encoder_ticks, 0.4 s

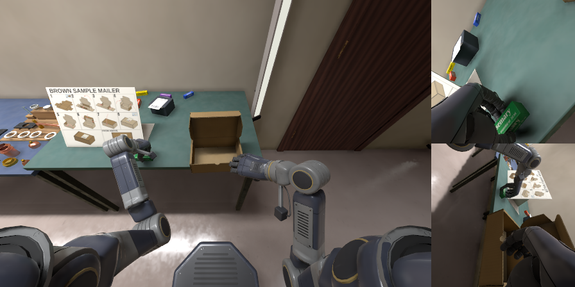R joints 47 8 -47 133 39 -95 -58, 383 -107 901, 43 -1 -90, 30 95 13, 62, tips 15 8 125, 21 86 125, 4 85 125, -13 86 122, -27 88 109. L joints -2 25 28 93 -3 -79 -41, 533 354 799, 0 27 -96, -99 14 4, 24, tips 15 -26 125, 21 -66 125, 4 -63 126, -13 -60 122, -28 -64 109. Torso joints 523. Base. Head 0 49. Camera 111 0 1381, 66 0 -75, 0 -100 0
2585,2136,1510,3564,2487,963,1387,62,15,8,125,21,86,125,4,85,125,-13,86,122,-27,88,109,2025,2338,2364,3101,2017,1154,1576,24,15,-26,125,21,-66,125,4,-63,126,-13,-60,122,-28,-64,109,523,0,0,2048,2048,2602

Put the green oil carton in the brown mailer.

2586,2135,1510,3564,2487,963,1385,62,15,8,124,21,86,125,4,85,126,-13,85,122,-27,88,109,2035,2420,2367,3141,1990,1038,1546,7,16,-40,121,21,-62,124,4,-62,124,-13,-61,122,-28,-62,109,523,0,0,2048,2046,2602
